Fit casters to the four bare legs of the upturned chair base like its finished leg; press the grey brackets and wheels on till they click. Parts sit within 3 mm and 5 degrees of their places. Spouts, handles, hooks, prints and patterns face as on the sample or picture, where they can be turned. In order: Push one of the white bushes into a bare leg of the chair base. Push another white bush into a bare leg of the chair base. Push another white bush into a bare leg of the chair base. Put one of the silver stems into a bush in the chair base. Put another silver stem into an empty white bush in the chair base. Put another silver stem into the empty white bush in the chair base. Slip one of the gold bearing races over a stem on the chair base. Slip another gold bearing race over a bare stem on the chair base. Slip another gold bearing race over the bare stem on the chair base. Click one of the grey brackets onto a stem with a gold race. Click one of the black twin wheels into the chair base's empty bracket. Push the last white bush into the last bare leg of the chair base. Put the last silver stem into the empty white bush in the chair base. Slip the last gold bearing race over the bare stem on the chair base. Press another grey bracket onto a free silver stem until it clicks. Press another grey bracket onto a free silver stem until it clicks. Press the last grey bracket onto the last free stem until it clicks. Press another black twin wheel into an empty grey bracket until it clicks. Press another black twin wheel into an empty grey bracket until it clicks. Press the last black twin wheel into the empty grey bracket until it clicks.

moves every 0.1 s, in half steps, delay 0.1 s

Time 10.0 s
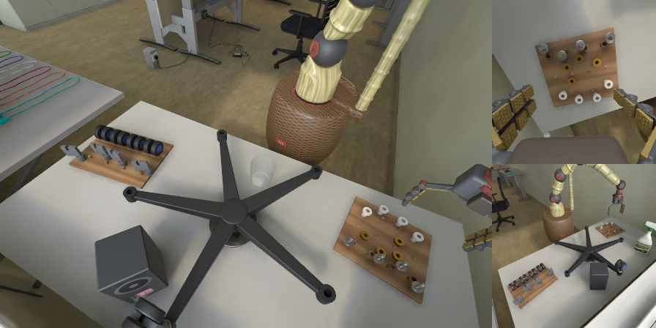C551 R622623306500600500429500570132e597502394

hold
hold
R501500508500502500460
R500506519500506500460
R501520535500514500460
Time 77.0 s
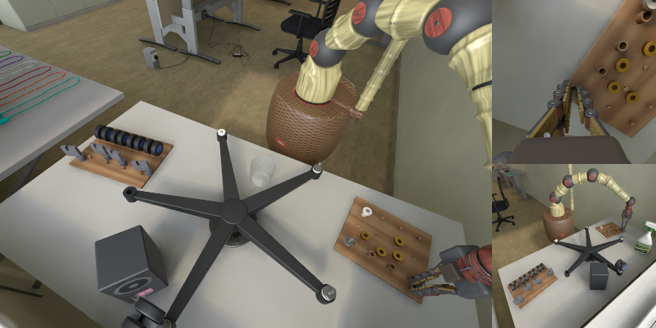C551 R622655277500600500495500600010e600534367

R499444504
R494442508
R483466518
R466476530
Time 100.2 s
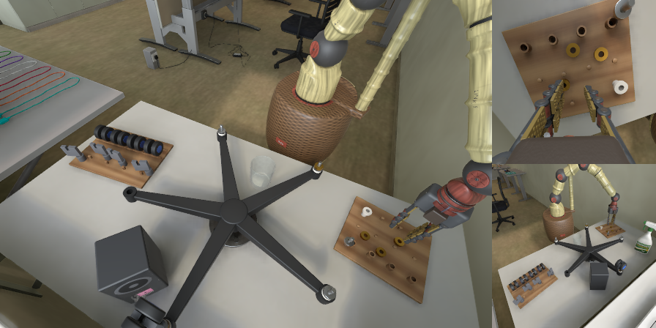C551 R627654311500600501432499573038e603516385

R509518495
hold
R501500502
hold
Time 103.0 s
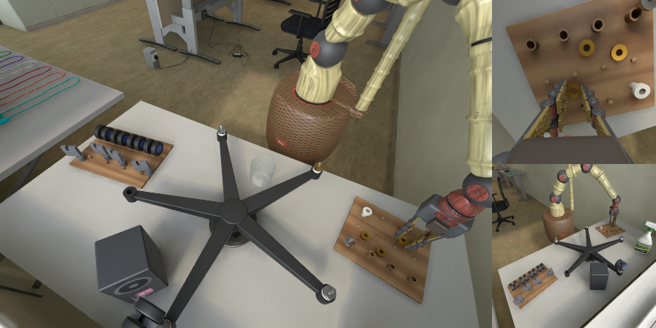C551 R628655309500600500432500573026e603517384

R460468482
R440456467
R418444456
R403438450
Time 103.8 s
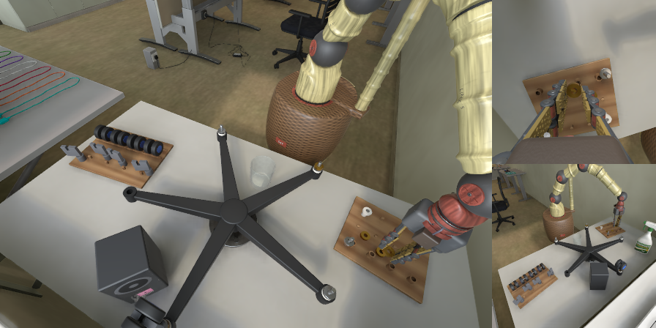C551 R596637291501600500432501573026e586513382

R392446443
R390448444
R389450445
R390454444
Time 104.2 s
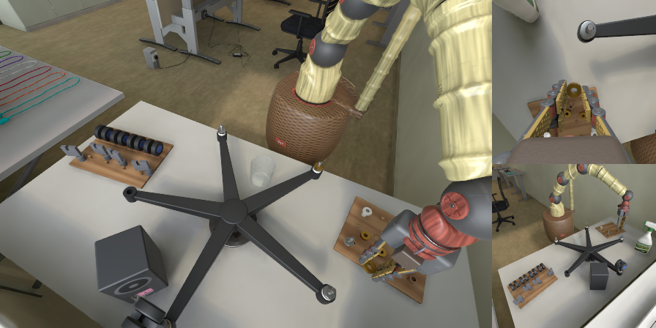C551 R573627279501600500432500573026e576516376

R400466447
R413480453
R434498467
R458510481
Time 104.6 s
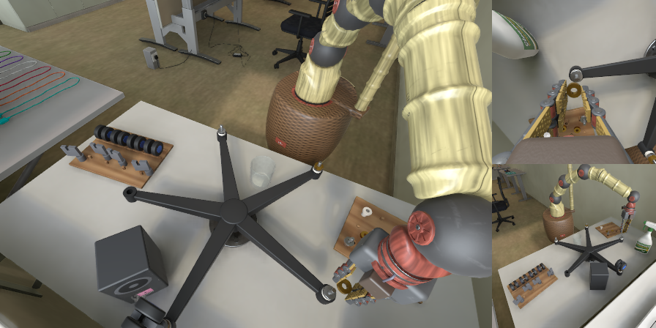C551 R554623269501600501432500573026e567524370

R481516494
R494514500
hold
R501500504
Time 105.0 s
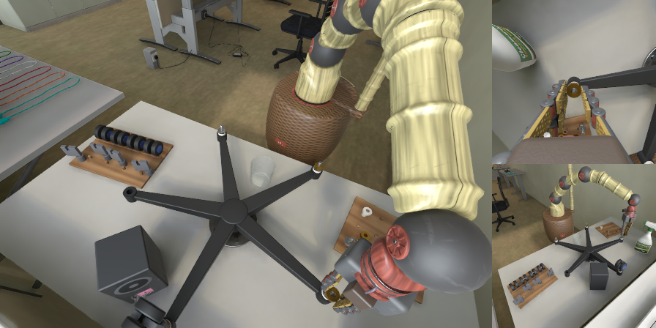C551 R552626268500600500432500573026e566526368

hold
hold
R507500508
R513502515
R514502516
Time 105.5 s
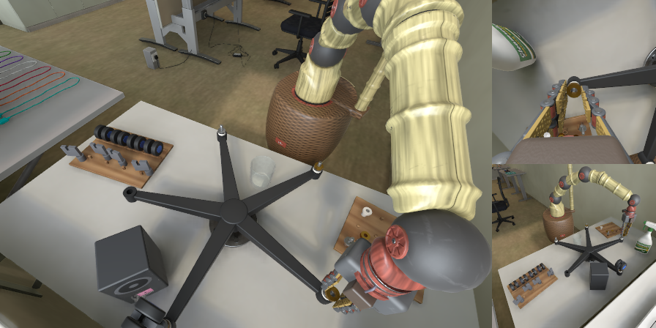C551 R553627269500600500432500573026e566525369

R510502511
R504504507
R501506504
R499506503
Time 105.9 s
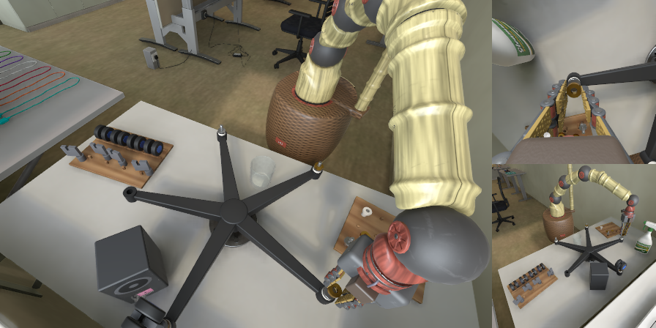C551 R555628270500600500432500573026e567525369

R499506503
R499510503
R499514504
R499518504
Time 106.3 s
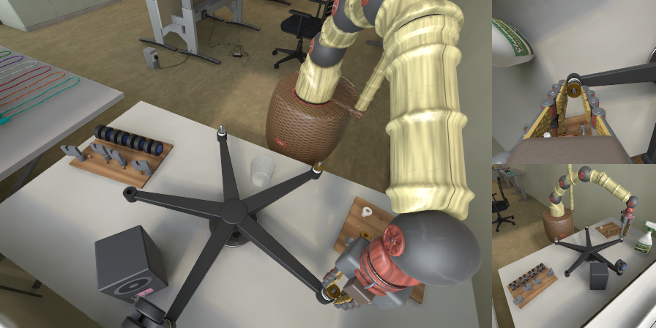C551 R555632270500600500432500573026e567526369

R501516502
R501510502
R501506504
hold
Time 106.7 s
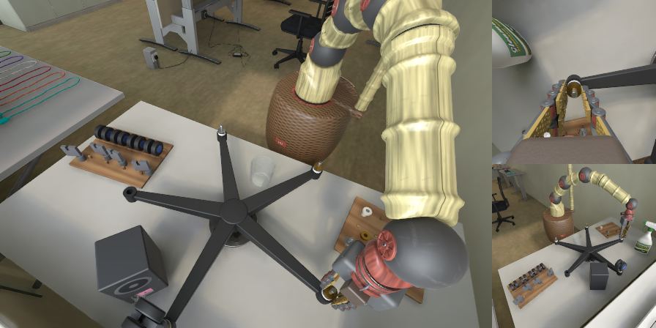C551 R555634270500600500432500573026e567527368

hold
R501496502
hold
hold
hold
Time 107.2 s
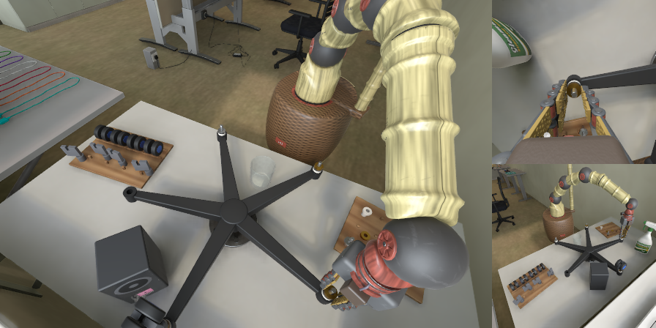C551 R555634270500600500432500573026e567527368

R501496504
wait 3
R499496504500500500510
R499496504500500500508
hold
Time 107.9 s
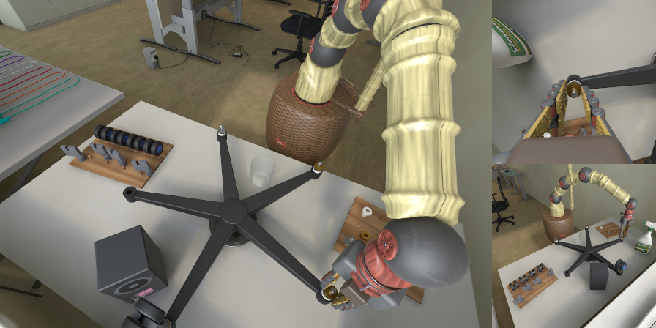C551 R555634270500600500432500573026e567527368

hold
hold
hold
hold
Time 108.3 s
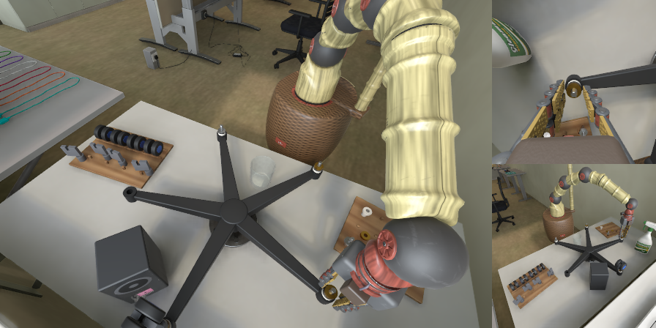C551 R555634270500600500432500573034e567527368

hold
R501484502500500500504
R499472503
R499456503
R499452504
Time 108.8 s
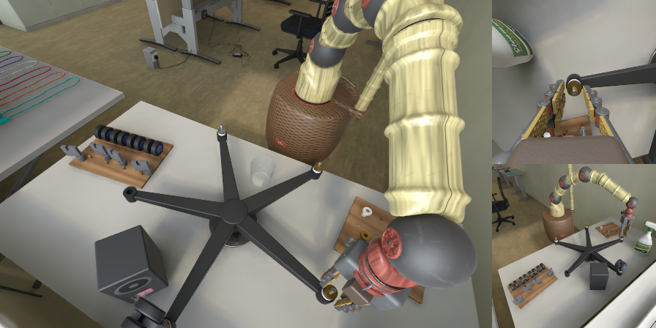C551 R555630270500600500432500573034e567525369

R504456505
R509468508
R524478515500496500500
R542484524500490500500
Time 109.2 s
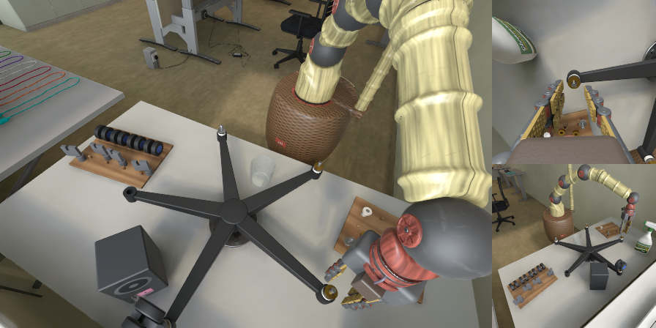C551 R557623271500600500431500573038e568522371

R566496539500484500500
R582512550500482500500
R593530557500480500500
R597542556500478500500
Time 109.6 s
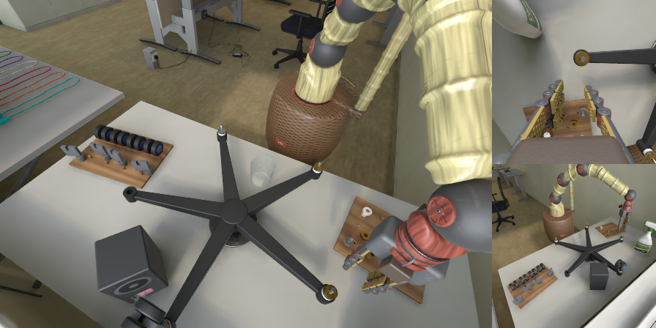C551 R572626280500600500423500564038e576516377

R597554556500478500500
R595560557500480500500
R593564557499480498500
R592564553499478498500
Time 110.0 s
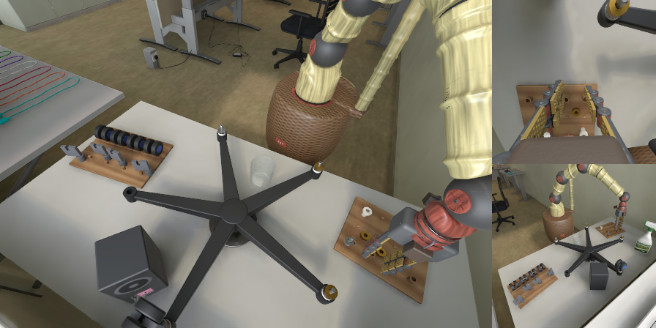C551 R594640292500600499413500550038e585514381

R587564551501480497500
R577564548502482499500
R561558536500486500500
R543548528499490498500
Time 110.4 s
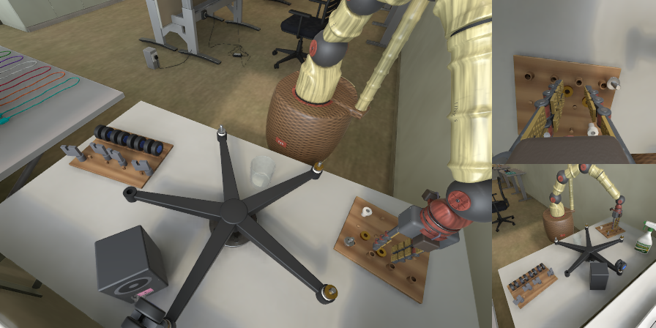C551 R608652299499600500408499540038e593517380

R524530515
R510518509499498498500
R503504503
hold
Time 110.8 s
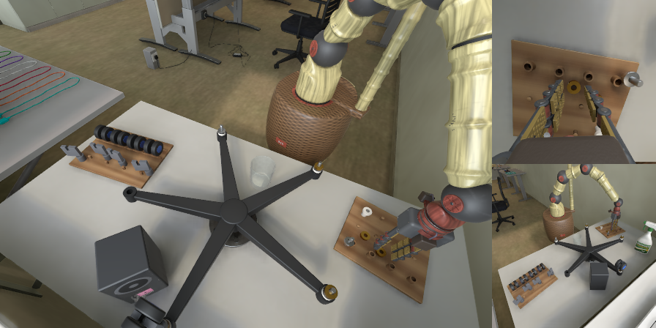C551 R611658301500600500407500538038e595519379

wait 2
R499500504
R499506504
R499516504
R501520502
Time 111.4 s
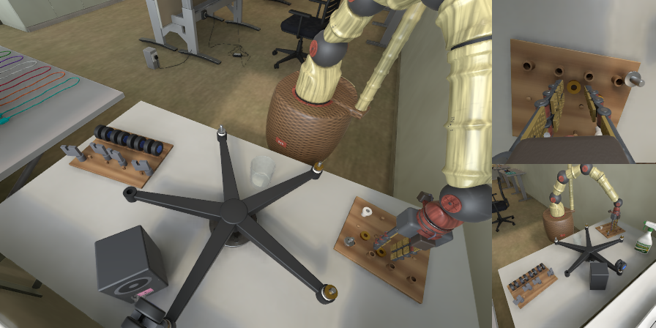C551 R611659301500600500407500538038e595520379

R501518504
R501508504
R499500503
hold
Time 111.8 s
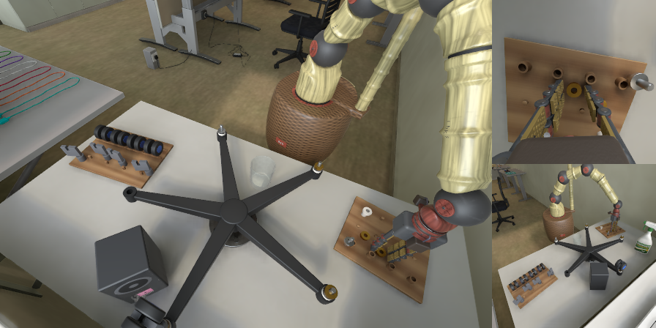C551 R611662301500600500407500538038e595522378

R499496503500500500463
hold
hold
hold
hold
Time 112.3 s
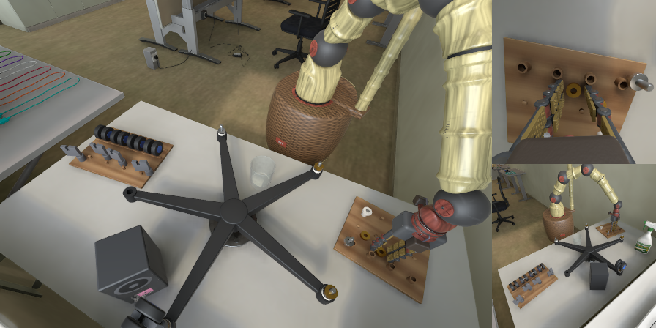C551 R611662301500600500407500538035e595522378

hold
hold
hold
hold
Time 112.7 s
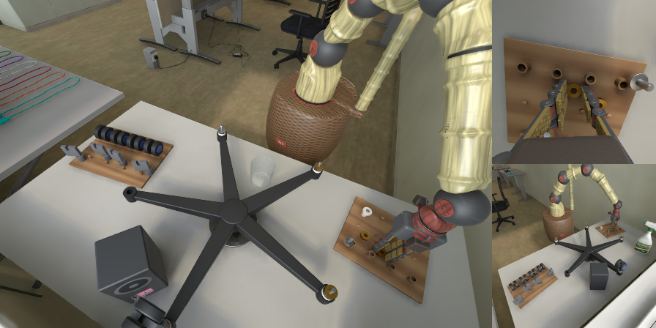C551 R611662301500600500407500538026e595522378

hold
R501470502
R501446502
R497440503
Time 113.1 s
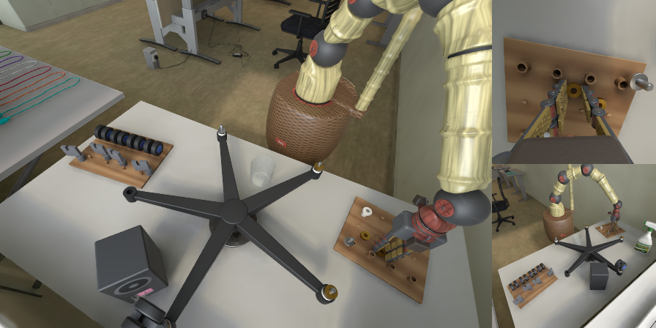C551 R611659301500600500407500538025e595519380

R491458511
R477460520
R460454530
R434448550
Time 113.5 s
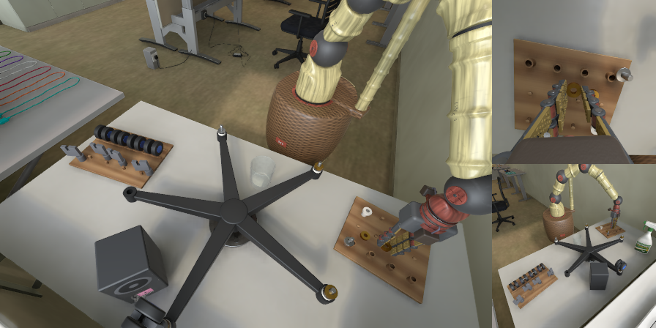C551 R608650303500600500407500538025e592513385

R415452567
R401456576
R396460579
R396464579
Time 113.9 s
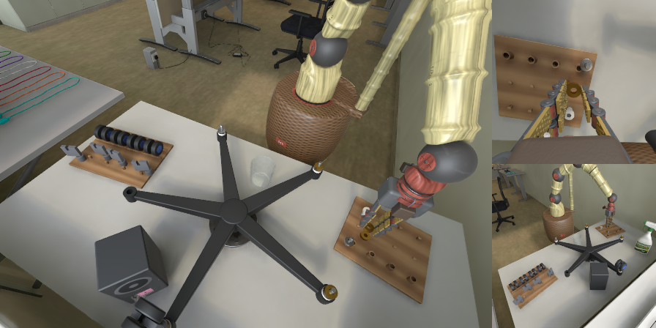C551 R591641316501600499407501538025e582502398

R396466579
R394468580
R392470581
R393474583
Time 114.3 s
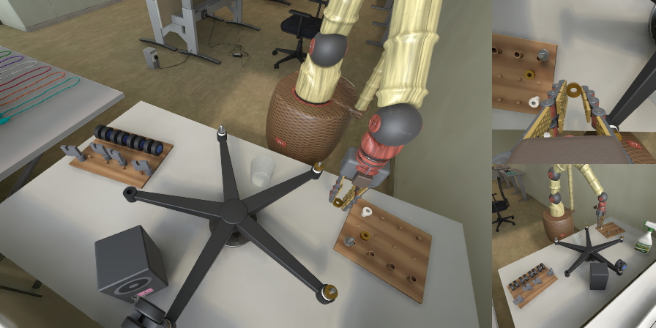C551 R567634334501600499408501538025e574494412

R393476583
R392476581
R392476581
R392476581
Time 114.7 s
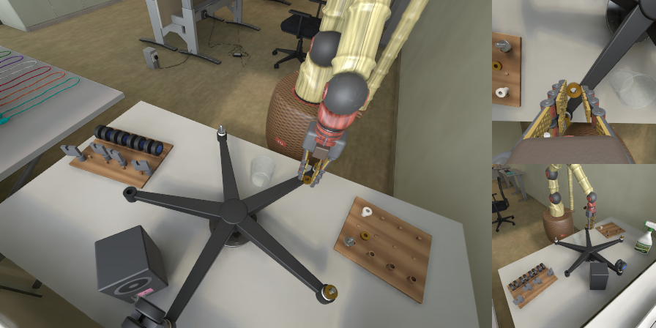C551 R548631348501600499408501538025e568490424

R393478583
R393478583
R391480583
R390480581
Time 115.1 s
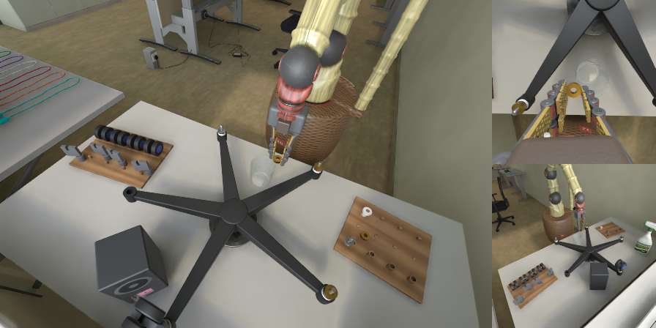C551 R523626366501600499407501538025e563487434

R390484581
R390486581
R391486583
R396490579
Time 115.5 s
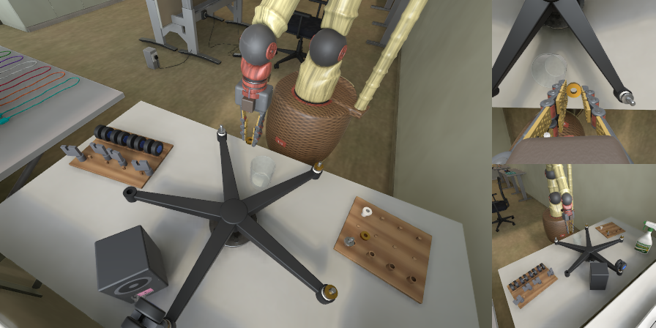C551 R504624380501600499407501538025e558487439

R402496573
R420504558
R441508545
R467512526
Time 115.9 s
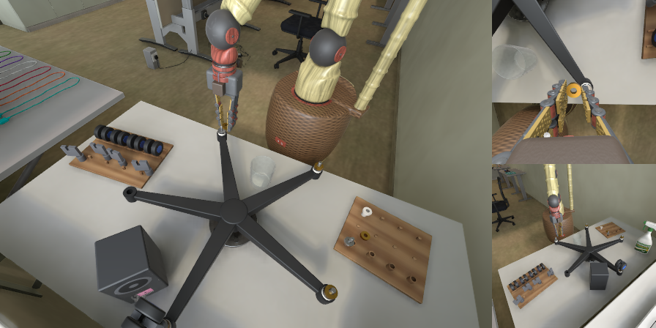C551 R486624394501600499408501538025e551488440

R485512513
hold
R501500502500500500500
hold
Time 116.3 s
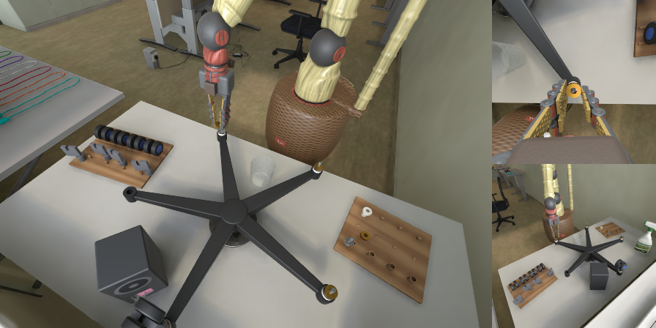C551 R483626396500600500407500538025e550489440

R501498502
hold
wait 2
R502498499
hold
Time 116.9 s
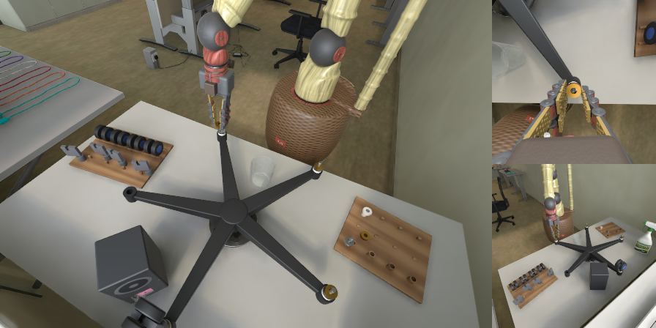C551 R483626396500600500407500538025e549489440

hold
hold
R506498511
R508502518
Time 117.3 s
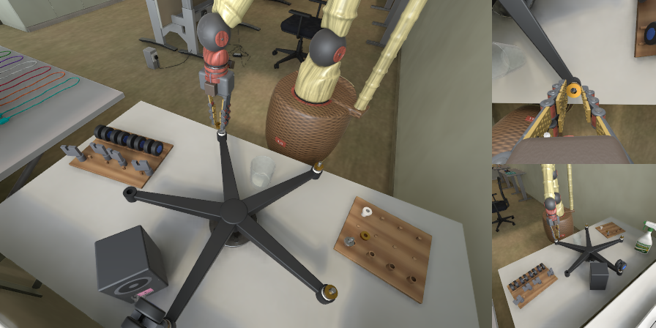C551 R483626396500600500407500538025e550489440

R509504520
R507504515
R502504506
R501504502
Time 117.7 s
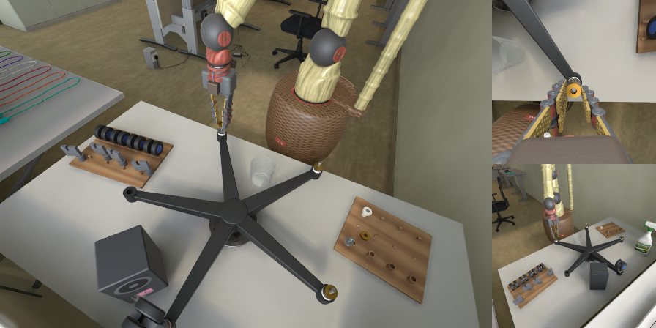C551 R484628399500600500407500538025e550489441

R501506502
R501508502
R501512502
R501516502
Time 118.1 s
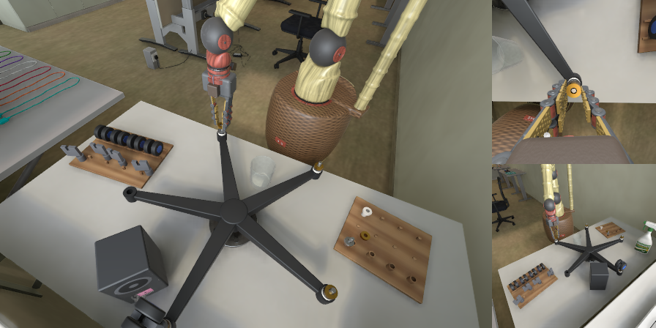C551 R484631399500600500407500538025e549490440

R501518502
R503516501
R503510501
R503506501
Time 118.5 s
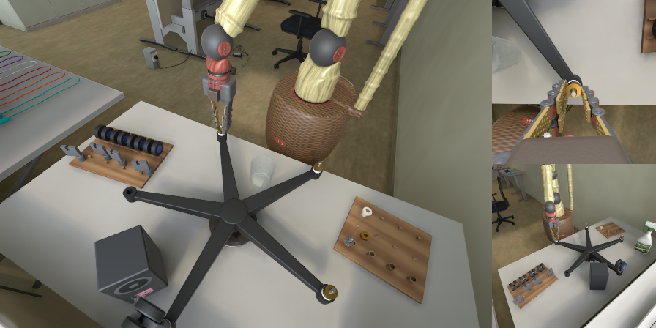C551 R484634399500600500407500538025e547491439

R501502502
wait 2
R501500502500500500510
R501498502500500500508
hold
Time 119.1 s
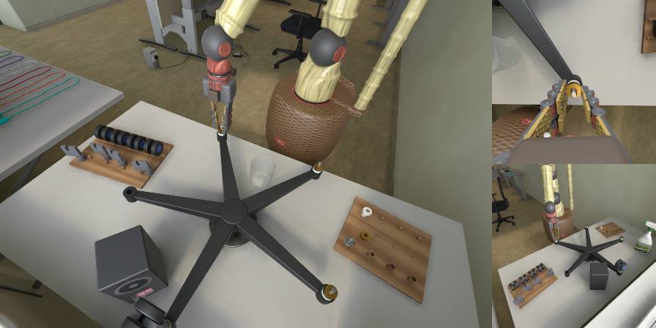C551 R484634399500600500407500538025e547491438

hold
hold
hold
hold
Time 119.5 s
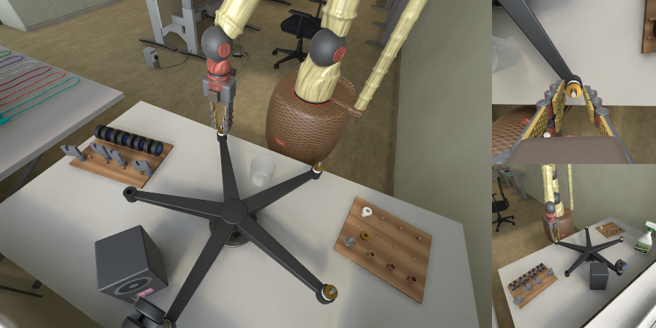C551 R484634399500600500407500538034e547491439

hold
R501466502
R500438500
R494440500500504500500
R485468499500508500500
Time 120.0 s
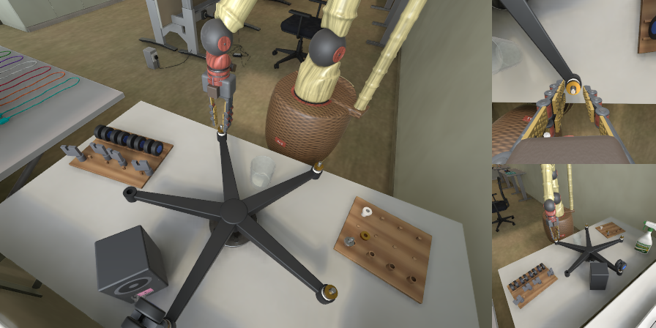C551 R484627399500600500408500538034e551488441

R459488493500520500500
R434494484500532500488
R406500479500546500500
R388504474500556500500
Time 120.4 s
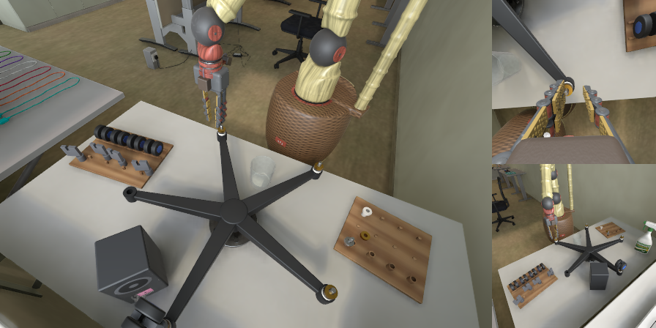C551 R474624396500600500415500553034e543491438

R377512474500562500500
R375518474501562502500
R375520473499562503500
R377520472499564503500
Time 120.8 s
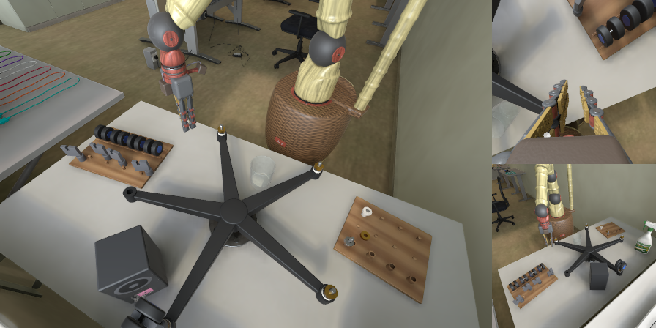C551 R449627391501600501445500583022e523501430

R374520471499564503500
R375522473501564504500
R374524471501562504500
R378526469499562504500
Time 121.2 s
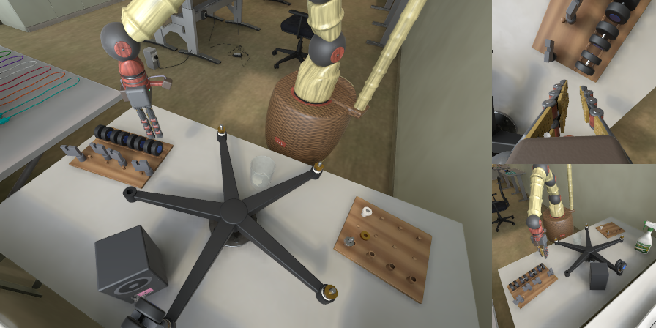C551 R423632385501600501487500599022e505517424

R383530472499560504500
R392532475499556503500
R413532479499544503500
R438530485499532504500
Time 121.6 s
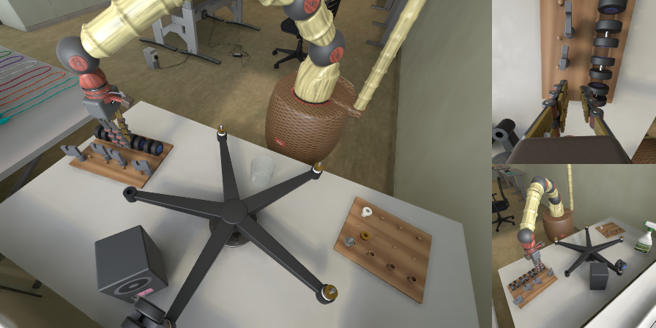C551 R400639379502600500527499596022e489538420

R468522492499518504500
R488512496499508503500
R499504498
hold
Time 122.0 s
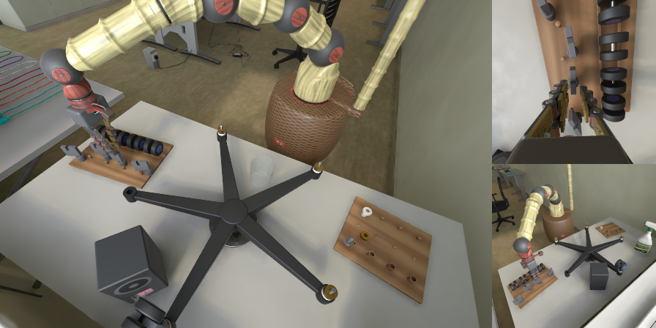C551 R393644378501600500538500592022e485545419

hold
R504496501501500502500
hold
hold
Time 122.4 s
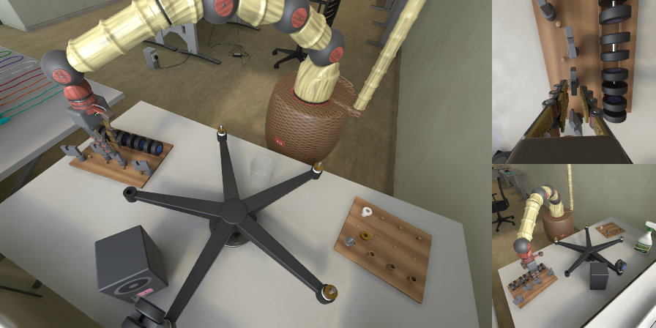C551 R393644378500600500538500592022e486544418

R504502499
R504512499
R506528498500498500500
R506538500
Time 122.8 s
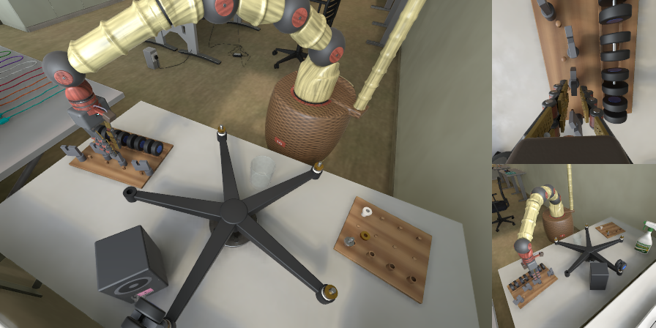C551 R393646377500600500538500592022e485546418

R504542501
R503540501
R503528501
R504514501
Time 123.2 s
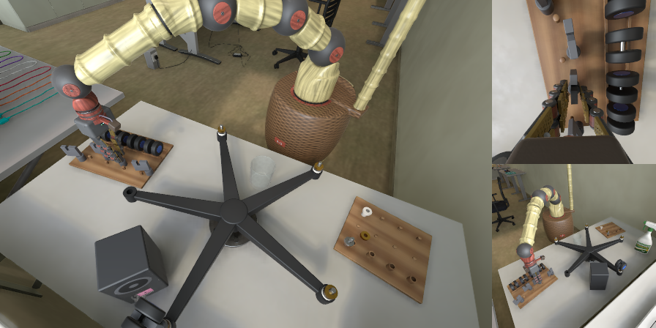C551 R393656377500600500537500593022e484550418

R504500501
R504498501
hold
R502496499500500500479
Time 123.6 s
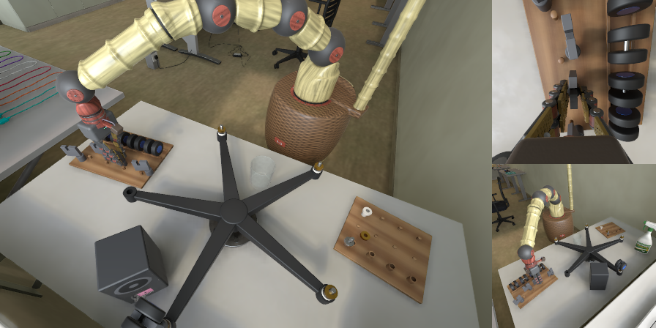C551 R393657377500600500537500593022e484550417

hold
hold
hold
hold
